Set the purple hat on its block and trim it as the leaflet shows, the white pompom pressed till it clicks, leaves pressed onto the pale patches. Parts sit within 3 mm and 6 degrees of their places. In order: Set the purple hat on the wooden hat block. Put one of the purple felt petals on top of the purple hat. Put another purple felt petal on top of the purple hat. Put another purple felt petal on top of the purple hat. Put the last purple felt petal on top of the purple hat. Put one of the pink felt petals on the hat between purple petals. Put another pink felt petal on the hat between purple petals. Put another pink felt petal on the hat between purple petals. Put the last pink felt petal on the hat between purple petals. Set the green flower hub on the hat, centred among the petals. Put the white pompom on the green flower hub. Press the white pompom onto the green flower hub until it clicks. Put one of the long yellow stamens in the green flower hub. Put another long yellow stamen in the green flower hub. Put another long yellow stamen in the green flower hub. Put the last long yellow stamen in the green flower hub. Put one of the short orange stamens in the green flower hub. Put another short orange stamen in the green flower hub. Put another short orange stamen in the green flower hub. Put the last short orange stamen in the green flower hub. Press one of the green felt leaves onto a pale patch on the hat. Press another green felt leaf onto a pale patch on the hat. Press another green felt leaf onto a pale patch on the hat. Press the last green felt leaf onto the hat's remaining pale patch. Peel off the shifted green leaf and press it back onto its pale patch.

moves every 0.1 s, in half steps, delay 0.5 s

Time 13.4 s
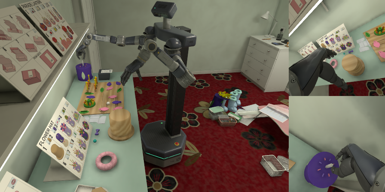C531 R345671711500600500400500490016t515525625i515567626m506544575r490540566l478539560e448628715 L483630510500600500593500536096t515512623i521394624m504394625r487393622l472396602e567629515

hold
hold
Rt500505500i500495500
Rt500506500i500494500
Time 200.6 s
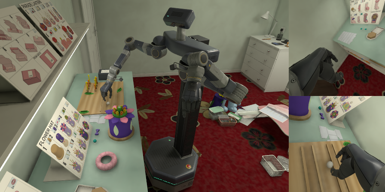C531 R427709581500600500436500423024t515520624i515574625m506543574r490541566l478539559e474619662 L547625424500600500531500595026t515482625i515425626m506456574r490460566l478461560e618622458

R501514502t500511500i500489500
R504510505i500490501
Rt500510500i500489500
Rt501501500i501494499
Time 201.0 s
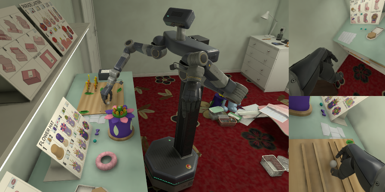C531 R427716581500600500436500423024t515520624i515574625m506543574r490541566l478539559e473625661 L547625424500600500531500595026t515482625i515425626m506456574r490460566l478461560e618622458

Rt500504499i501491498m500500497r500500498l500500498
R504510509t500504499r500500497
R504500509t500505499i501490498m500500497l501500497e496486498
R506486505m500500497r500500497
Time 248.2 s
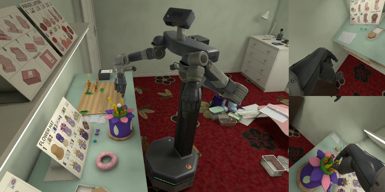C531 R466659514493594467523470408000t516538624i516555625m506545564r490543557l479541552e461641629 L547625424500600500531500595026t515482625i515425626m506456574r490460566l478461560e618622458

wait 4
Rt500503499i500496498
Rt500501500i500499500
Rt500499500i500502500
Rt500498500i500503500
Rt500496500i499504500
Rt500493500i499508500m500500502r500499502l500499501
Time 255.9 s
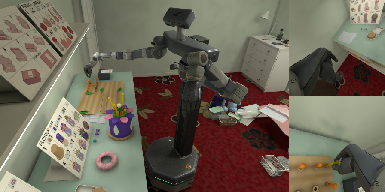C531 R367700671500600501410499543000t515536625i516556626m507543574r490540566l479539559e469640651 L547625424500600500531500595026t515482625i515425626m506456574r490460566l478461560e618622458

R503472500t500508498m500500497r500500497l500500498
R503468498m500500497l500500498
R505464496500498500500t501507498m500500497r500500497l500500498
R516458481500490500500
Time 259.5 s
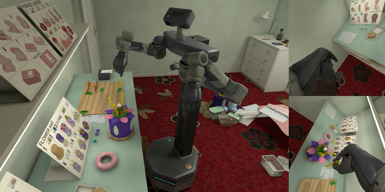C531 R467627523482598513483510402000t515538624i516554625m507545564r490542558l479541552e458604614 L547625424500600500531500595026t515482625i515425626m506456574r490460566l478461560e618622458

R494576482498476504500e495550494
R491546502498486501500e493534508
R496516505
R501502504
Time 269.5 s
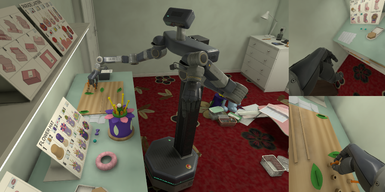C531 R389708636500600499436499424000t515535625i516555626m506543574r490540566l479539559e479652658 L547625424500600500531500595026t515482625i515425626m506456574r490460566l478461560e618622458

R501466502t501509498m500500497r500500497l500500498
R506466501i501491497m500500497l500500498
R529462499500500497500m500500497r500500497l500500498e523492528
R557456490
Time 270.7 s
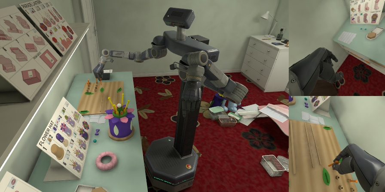C531 R409685626503600500437502422000t515536624i517553626m506543565r490541558l479541552e493650671 L548625425500600500531500595026t515482625i515425626m506456574r490460566l478461560e618622458

R556442397500498493500e451466477
R552444395501496494500e441458467
R549446392501496494500e435456456
R548448390501498494500e432456441
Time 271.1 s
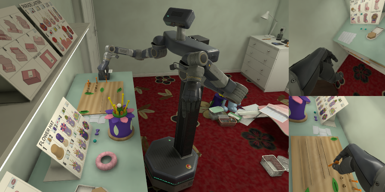C531 R423672608507600502439506421000t515536624i517553626m506544564r490542558l478541552e492647672 L547625424500600500531500595026t515482625i515425626m506456574r490460566l478461560e618622458

R546450390501498494500e433448433
R544452388
R542456385499498496500
R538458383501496494500e447452395
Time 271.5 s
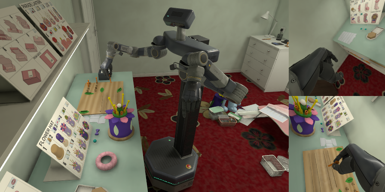C531 R435659585511599503441509420000t515536624i517553626m506544564r490542558l478541552e482639667 L547625424500600500531500595026t515482625i515425626m506456574r490460566l478461560e618622458

R535462382501496494500e457450390
R532466382499498496500e470456385
R528472380500498497500e481462380
R523476376500498497500e493466376
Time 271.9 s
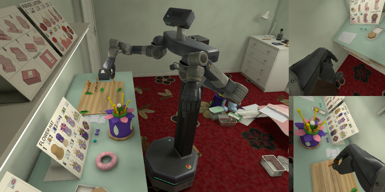C531 R446647556515599505443513419000t515536624i517553626m506544564r490542558l478541552e464625646 L547625424500600500531500595026t515482625i515425626m506456574r490460566l478461560e618622458

R516486374499498496500e505474375
R506502376501498494500e516488379
R489528387500498497500e522502392
R472552404500498497500
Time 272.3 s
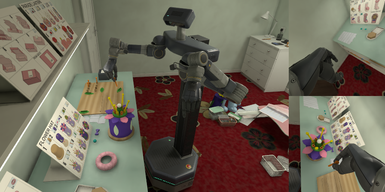C531 R453640529519598507445516418000t515536624i517553626m506544564r490542558l478541552e457615620 L547625424500600500531500595026t515482625i515425626m506456574r490460566l478461560e618621458

R463566443500498497500
R463564480
R473540500498500501500
hold
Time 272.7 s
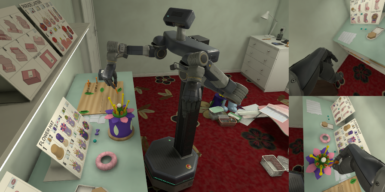C531 R456639504523597509447520417000t515536624i517553626m506544564r490542558l478541552e458611599 L548625424500600500531500595026t515482625i515425626m506456574r490460566l478461560e618622458

hold
hold
hold
hold
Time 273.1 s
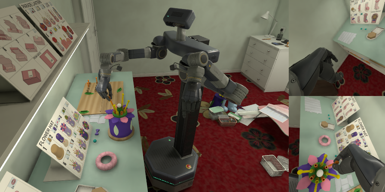C531 R448653492525596510449522417000t515537624i517553626m506544564r490542558l478541552e463617584 L547625424500600500531500595026t515482625i515425626m506456574r490460566l478461560e618621458

Rt502508498i501492497r500501499
R500498507
hold
hold
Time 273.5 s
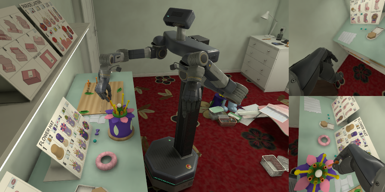C531 R448653492524597509448521417000t515537624i517553626m506544564r490542558l478541552e462617585 L548625424500600500531500595026t515482625i515425626m506456574r490460566l478461560e618622458

hold
R504514502500500497500
R507530502
R508532504
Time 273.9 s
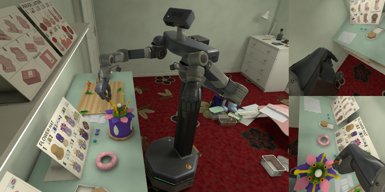C531 R448653493524597509448521417000t515536625i516553626m506544564r490542557l478541552e462617585 L547625424500600500531500595026t515482625i515425626m506456574r490460566l478461560e618622458

R508528507500498500500
R508522507
R508520507e498506504
R508518507
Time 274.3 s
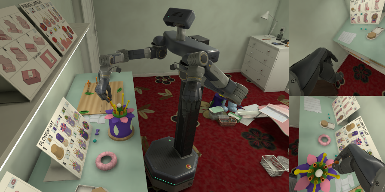C531 R448656492525596510449522417000t515536625i516553626m506544564r490542557l478541552e462619585 L548625424500600500531500595026t515482625i515425626m506456574r490460566l478461560e618622458

R506516505
R506516505
R506516505
R504510505
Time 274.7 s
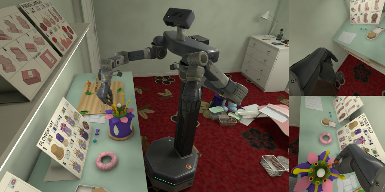C531 R450661493525596510450522417000t515536625i516553626m506544564r490542557l478541552e462622586 L547625424500600500531500595026t515482625i515425626m506456574r490460566l478461560e618622458

hold
hold
hold
Rt501506498i501494498
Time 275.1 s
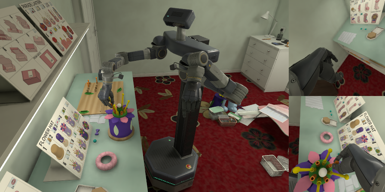C531 R451666494525596510449522417000t515536625i516553626m506544564r490542557l478541552e461623588 L547625424500600500531500595026t515482625i515425626m506456574r490460566l478461560e618622458

Rt500502499i500498499
Rt500499500i500501500
Rt500498500i500502500
Rt500497500i499503500
Rt500496500i499504500
Rt500491500i499511500m500501503r500500503l500499502
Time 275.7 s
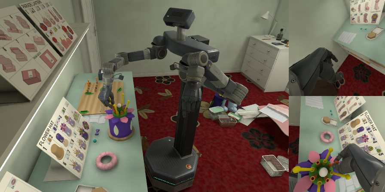C531 R451667494525596510449522417000t515536625i516553626m506544564r490542557l478541552e461624588 L547625424500600500531500595026t515482625i515425626m506456574r490460566l478461560e618622458

Rt500495500m500501504r500500504l501498505
Rm500500505r500499503
Rm500497505r500500502l500500503
Rm500498504r500498504l500500502
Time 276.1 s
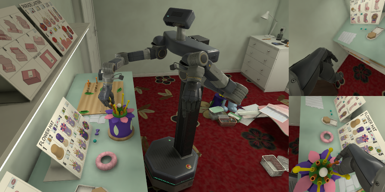C531 R451666494525596510449522417002t515534625i516556626m506545564r490542557l478541552e461624588 L547625424500600500531500595026t515482625i515425626m506456574r490460566l478461560e618622458

Rm500499504
R501496502r500498503l501499502
R497482500r500500502
R494466499
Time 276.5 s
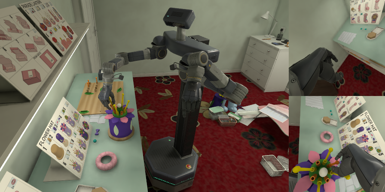C531 R451666494525596510449522417012t515528625i515566626m506544570r490542561l479540557e461624588 L547625424500600500531500595026t515482625i515425626m506456574r490460566l478461560e618622458

R492460499
R490458500500502500500t500499500
R482448506500506500500
R471440519500510503500e499460506
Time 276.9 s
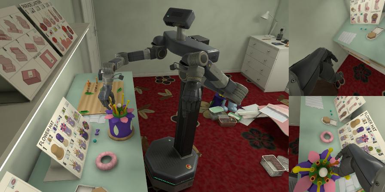C531 R450665494525596510449522417012t515528625i515566626m506543574r490540565l479539559e461624587 L547625424500600500531500595026t515482625i515425626m506456574r490460566l478461560e618622458

R455446553498514504500
R438458588498516504500
R435480607498516507500
R437498613499518506500e483508599
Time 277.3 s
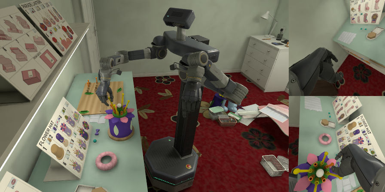C531 R448657493526596510448522417012t515527625i515566626m506543574r490540566l479539559e462620586 L548625424500600500531500595026t515482625i515425626m506456574r490460566l478461560e618622458

R441512613499518506500e489510597
R446518612499518506500e497514597
R447524613499518506500e502522590
R447530613501518504500e511524589
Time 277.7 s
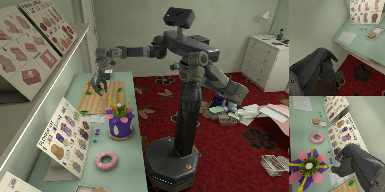C531 R436646506523597506439519423013t515527625i515566626m506543574r490540566l479539559e459614594 L548625424500600500531500595026t515482625i515425626m506456574r490460566l478461560e618621458

R450532614501516504500e516526583
R450532614499516506500e520526577
R450534611499518506500e526524575
R451538613501518504500
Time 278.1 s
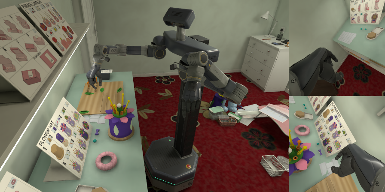C531 R421650534518598501426515434013t515527625i515566626m506543574r490540566l479539559e457618622 L548625424500600500531500595026t515482625i515425626m506456574r490460566l478461560e618622458

R453538612502518506500
R452540610500518507500e530524555
R453542609502518506500
R454542610502518506500
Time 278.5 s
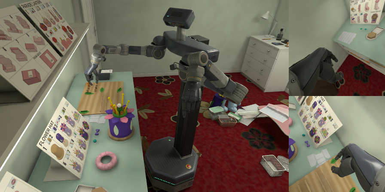C531 R409658559515599499418511444013t515527625i515566626m506543574r490540566l479539559e461624641 L547625424500600500531500595026t515482625i515425626m506456574r490460566l478461560e618622458

R454542610500518507500
R454544610502518506500e526520528
R456544609502518506500e521516522
R455544608502518506500e519518516
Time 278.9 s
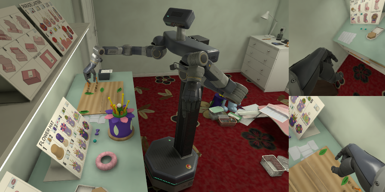C531 R399666580511599498411508455013t515527625i515566626m506543574r490540566l479539559e466629651 L547625424500600500531500595026t515482625i515425626m506456574r490460566l478461560e618622458

R455546608502518506500e513520508
R456546609502518506500e507518502
R457548606502518506500e502516496
R459546602503516508500e495514489
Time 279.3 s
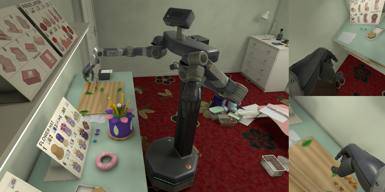C531 R388676605506600497405505468013t515527625i515566626m506543574r490540566l479539559e473635659 L547625424500600500531500595026t515482625i515425626m506456574r490460566l478461560e618622458

R465540588504514505500e490508483
R474530566502512503500
R486514535
R497502510
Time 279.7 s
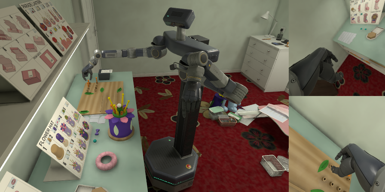C531 R378687629502600498402502481013t515527625i515566626m506543574r490540566l479539559e476639661 L547625424500600500531500595026t515482625i515425626m506456574r490460566l478461560e618622458

hold
hold
hold
hold
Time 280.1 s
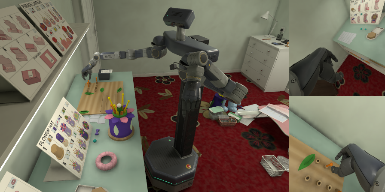C531 R370696647500600499400500491013t515527625i515566626m506543574r490540566l479539559e474641658 L547625425500600500531500595026t515482625i515425626m506456574r490460566l478461560e618622458

R500498497
R502496496
hold
R503498500
hold
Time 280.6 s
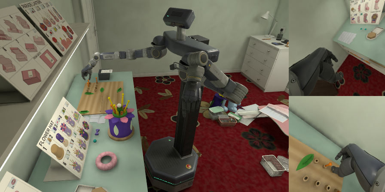C531 R370695647499600500400499491013t515527625i515566626m506543574r490540566l479539559e474641658 L547625424500600500531500595026t515482625i515425626m506456574r490460566l478461560e618622458

hold
Re498492501
Re496480505
Re498474507
Re498472507
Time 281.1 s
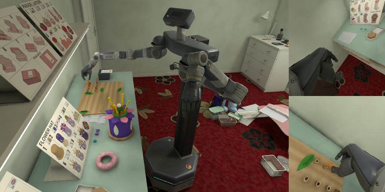C531 R370695647499600500400499491013t515527625i515566626m506543574r490540566l479539559e474641658 L547625424500600500531500595026t515482625i515425626m506456574r490460566l478461560e618622458

Re496468505
Re497470502
Re494476499
hold
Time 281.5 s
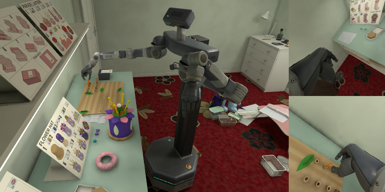C531 R370695647499600500400499491013t515527625i515566626m506543574r490540566l479539559e474639658 L547625424500600500531500595026t515482625i515425626m506456574r490460566l478461560e618622458

hold
hold
R501518502
R500536500502500499500
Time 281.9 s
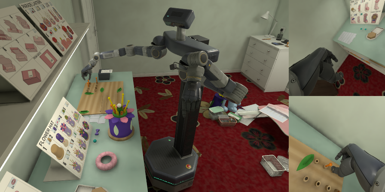C531 R370695647499600500400499491013t515527625i515566626m506543574r490540566l479539559e473631660 L547625424500600500531500595026t515482625i515425626m506456574r490460566l478461560e618622458

R500540500
R500536500
R501532502
R503528500t500505500i500494500
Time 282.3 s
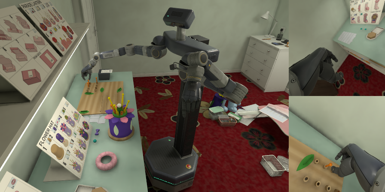C531 R370696647499600500400499491013t515527625i515566626m506543574r490540566l479539559e473631660 L547625424500600500531500595026t515482625i515425626m506456574r490460566l478461560e618622458

R503516500t500506500
Ri501493500
Rt500505500i501493500
Rt500505500i501493500
